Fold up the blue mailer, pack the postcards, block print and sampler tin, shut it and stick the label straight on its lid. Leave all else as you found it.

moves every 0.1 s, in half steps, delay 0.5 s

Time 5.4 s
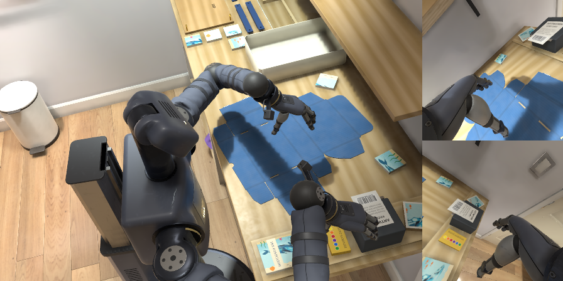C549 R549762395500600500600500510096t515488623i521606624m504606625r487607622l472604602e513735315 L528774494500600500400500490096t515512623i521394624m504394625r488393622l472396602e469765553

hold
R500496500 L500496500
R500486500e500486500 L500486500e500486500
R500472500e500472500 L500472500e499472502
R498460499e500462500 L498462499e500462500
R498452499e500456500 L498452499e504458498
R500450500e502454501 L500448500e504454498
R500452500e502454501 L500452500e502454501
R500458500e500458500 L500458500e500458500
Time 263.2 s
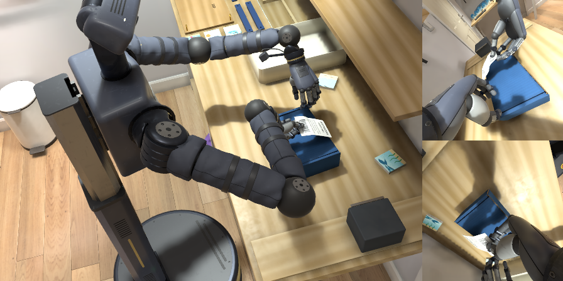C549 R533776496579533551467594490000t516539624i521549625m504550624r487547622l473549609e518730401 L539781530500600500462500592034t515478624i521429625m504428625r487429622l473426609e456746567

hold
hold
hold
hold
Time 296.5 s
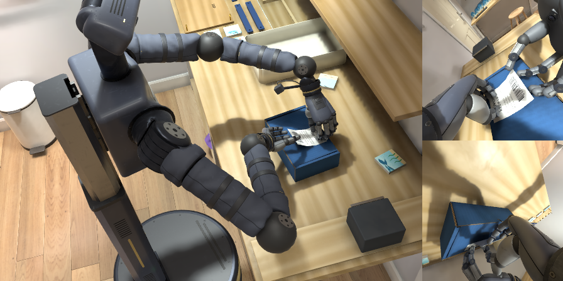C549 R527786492588527539454568556028t509521624i521547621m504581625r488581622l473583609e506740385 L548791503501600500461500592025t516471623i521433624m504430624r487429622l473426609e468733553

hold
Lm500497501
Li500498500
R504502500 Lt500503500m500496501
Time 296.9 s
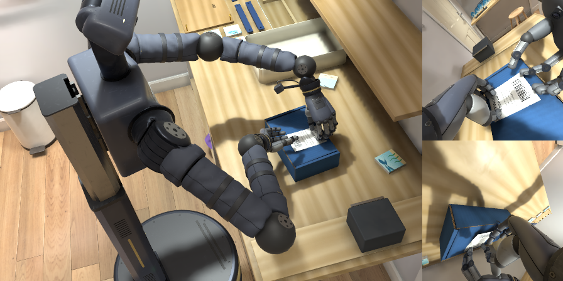C549 R526786491588527539454568556028t509521624i521547621m504581625r488581622l473583609e506740384 L548791503500600500460500592033t515477624i521429625m504429625r487429622l473426609e468732553

Lt500502500i500499500
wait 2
R492488488t506494501i501529505m500498500r500498500l500498500 L500512502498500500500i501500500
R482478476t506485501i500538505m500506500r500506500l500506500 Li500501500
R481476466496496498500t504478500i500536503m500515500r500515500l500511498 L498512502502500502500t500501501
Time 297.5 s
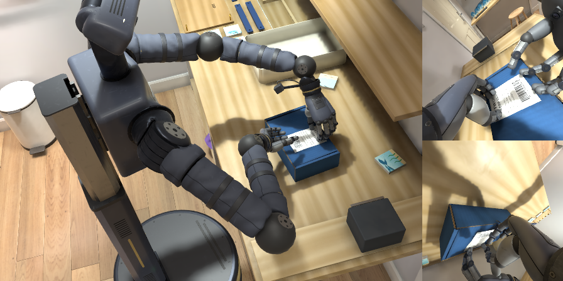C549 R526786491588527539454568556028t509521624i521547621m504581625r488581622l473583609e506740384 L548791503500600500461500592035t515479624i521427626m504429625r487429622l473426609e468732553

R491480462490488494500t501481500i500527500m500517500r500516500l500512497 L498508500508500504500
R503482456486480490500r500511500l500509496 L498494502t500501501i500501500
R509484452484476488500 L494480504498500500500t500499500
R509484450480474486500 L484480506494500498500
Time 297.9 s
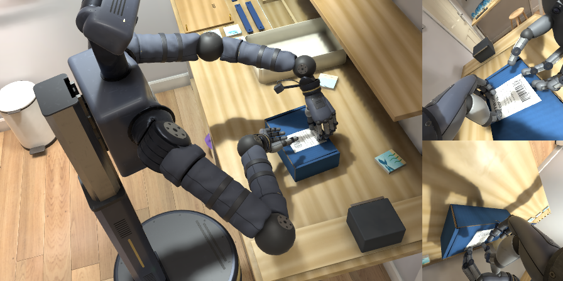C549 R525784489588527540454568556039t513518624i521563625m504580625r488581622l473583609e505740383 L548791503501600499460501592036t515479624i521427626m504429625r487429622l473426609e468733553

R509484450478472484500i500500499 L474492509494500498500t500498499m500502499
R511484450480470484500 L480516506496500498500
R511484448480470484500 L492532502
R513484446480472484500 L500524498506500504500m500501500
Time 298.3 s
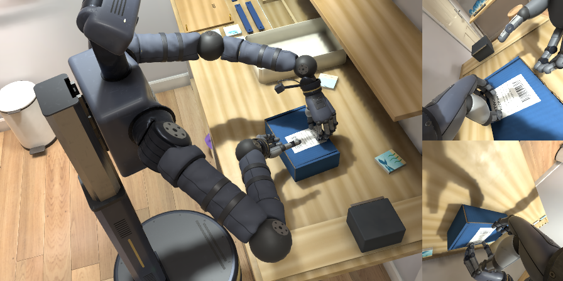C549 R523780481584526547452575545086t515496625i521597626m504598625r488598622l472597606e502731375 L548790503499600502460498592038t515480625i521428626m504426626r487429622l473426609e469731553

R511484448480472486500 L500508496512500506500
R513486450478472486500 L498494498506500502500e506484500
R513484450478470484500 L496480494498500500500
R511484450480470484500 L492480478492500498500
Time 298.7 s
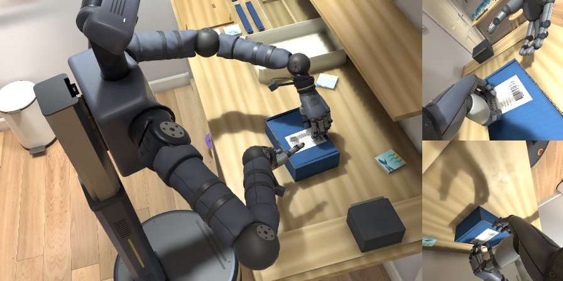C549 R525776470576525560454586522087t515496625i521598625m504598625r488599622l472599605e495719365 L544791505501600498460502592035t515478624i521428626m504428625r487429622l473426609e465733560

R511484452480472484500 L483494462492500496500
R509486462484478488500 L487516470
R505492474490484492500 L496530488500500500500
R504498486494492496500 L500524496506500504500
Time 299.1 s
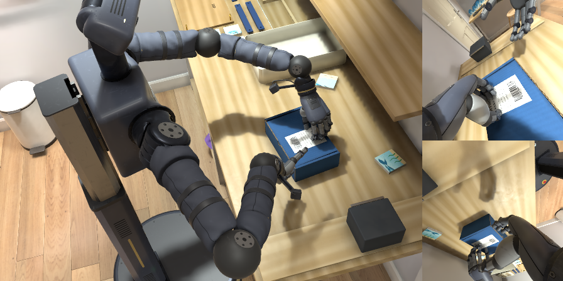C549 R527773459564528571461592499087t515496625i521598625m504598625r488599622l472599605e485710357 L544790504499600502460498592034t515478624i521429625m504429625r487429622l473426609e466732559

L500508500510502506500
L496494502506502502500
L490480508498500500500
R500498502 L476480518494500498500
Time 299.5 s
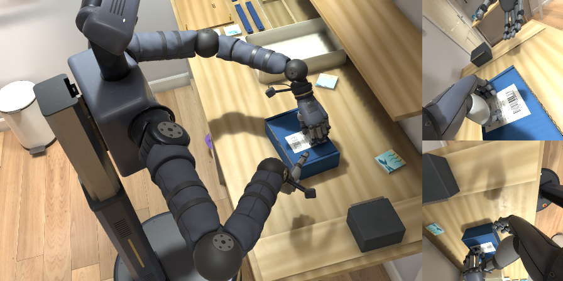C549 R529769450553532578472594481087t515496625i521598625m504598625r488599622l472599605e476704353 L541791498501600498460502592034t515478624i521429626m504429625r487429622l473426609e466733560

L462492525494500496500e473502557
L470516519496500498500e477508538
L488530508
L500526498506500504500
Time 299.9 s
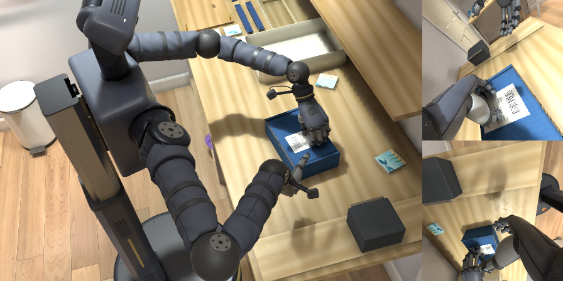C549 R529770448552533579473594479087t515496625i521598625m504598625r488599622l472599605e475703352 L541791498499600502461498592034t515478624i521429626m504428625r487429622l473426609e467733558

L502508496512500506500
L498494498506500504500
L496480494498500500500
L492478476494500496500
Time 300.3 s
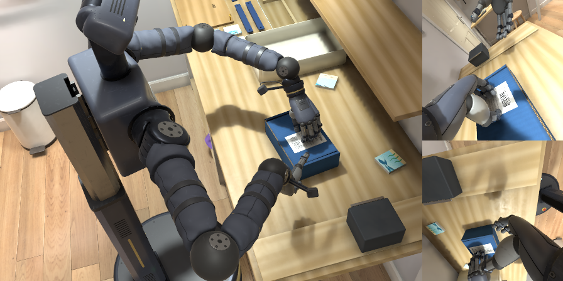C549 R529769449552533579473594478087t515496625i521598625m504598625r488599622l472599605e475703352 L535791502501600498460502592034t515478624i521429626m504428625r487429622l473426609e462733567

L485492462494500496500
L487516470496500498500
L494532486
L500524496506500504500
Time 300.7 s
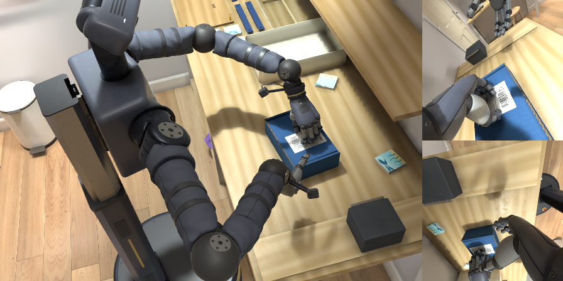C549 R529769448552533579473594479087t515496625i521598625m504598625r488599622l472599605e475703352 L535791501499600502460498592034t515478624i521429625m504429625r487429622l473426609e463733565

L500508500510500506500
L498494502
L492480506498500500500e496486518
L478478510492500496500
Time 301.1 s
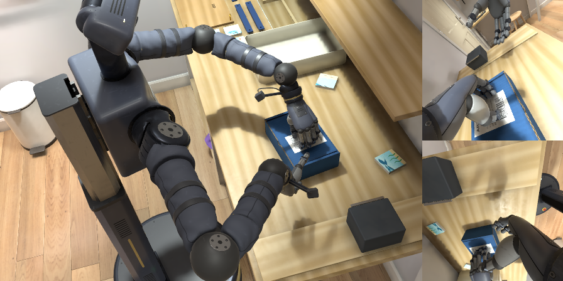C549 R529769449552533579473594479087t515496625i521598625m504598625r488599622l472599605e475703352 L533791495501600499460502592034t515478624i521429626m504429625r487429622l473426609e463734566

L466494515494500496500
L474516511496500498500
L490530502
L498524496506502504500
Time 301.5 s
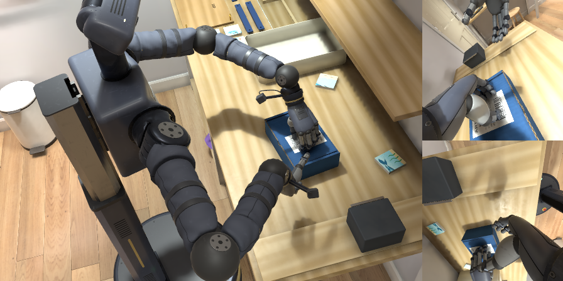C549 R529769448552533579473594479087t515496625i521598625m504598625r488599622l472599605e475703352 L533791495499600502460497592034t515478624i521429626m504428625r487429622l473426609e464733564

L502508498512500506500
L500494500
L498480504500500500500
L498466510496500498500
